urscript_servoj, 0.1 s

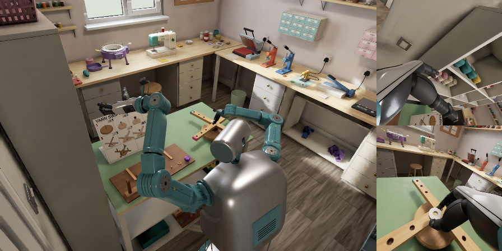R joints 111 59 -81 112 57 -85 106, 623 -287 156, 30 30 -91, 70 -71 -1, 17, tips 15 25 124, 15 69 125, 6 45 63. L joints 24 139 42 90 -97 87 -22, 476 414 630, 100 5 -7, 7 -94 34, 96, tips 15 12 123, 21 -106 124, 4 -106 125. Torso joints 156. Base. Camera -365 627 1120, 65 -46 -60, -55 -83 3
servoj([1.9334, 1.0261, -1.4154, 1.9510, 0.9930, -1.4779, 1.8441]) # right
rq_move(209) # right
set_thumb([0.015, 0.025, 0.124]) # right
set_index([0.015, 0.069, 0.125]) # right
set_middle([0.006, 0.045, 0.063]) # right
servoj([0.4234, 2.4227, 0.7417, 1.5715, -1.6953, 1.5141, -0.3814]) # left
rq_move(0) # left
set_thumb([0.015, 0.012, 0.123]) # left
set_index([0.021, -0.106, 0.124]) # left
set_middle([0.004, -0.106, 0.125]) # left
set_torso([0.156])
set_base([0.000, 0.000, 0.0000])

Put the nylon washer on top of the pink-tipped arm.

servoj([1.9136, 1.0986, -1.4103, 1.8744, 1.0013, -1.3917, 1.7243]) # right
rq_move(250) # right
set_thumb([0.017, 0.039, 0.120]) # right
set_index([0.018, 0.054, 0.121]) # right
servoj([0.4216, 2.4211, 0.7398, 1.5753, -1.6970, 1.5128, -0.3776]) # left
set_torso([0.157])
